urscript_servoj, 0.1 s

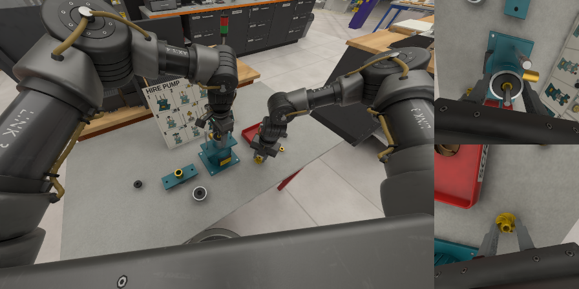R joints 98 32 -125 112 -59 -5 23, 465 -248 24, 0 0 -100, -59 -81 0, 31. L joints 110 -11 -113 81 -66 23 117, 501 -59 158, 0 0 -100, 92 40 0, 56. Torso joints 717. Base. Head -6 53. Camera 124 -9 605, 60 -7 -79, -11 -99 0
servoj([1.7071, 0.5600, -2.1738, 1.9534, -1.0309, -0.0820, 0.3942]) # right
rq_move(183) # right
servoj([1.9117, -0.2001, -1.9785, 1.4153, -1.1502, 0.4035, 2.0394]) # left
rq_move(125) # left
set_torso([0.717])
set_base([0.000, 0.000, 0.0000])
set_head([-0.1115, 0.9176])

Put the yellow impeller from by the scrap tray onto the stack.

servoj([1.7067, 0.5605, -2.1737, 1.9517, -1.0307, -0.0813, 0.3924]) # right
rq_move(239) # right
servoj([1.9102, -0.1990, -1.9790, 1.4156, -1.1493, 0.4026, 2.0395]) # left
rq_move(149) # left
set_base([0.000, 0.000, -0.0002])
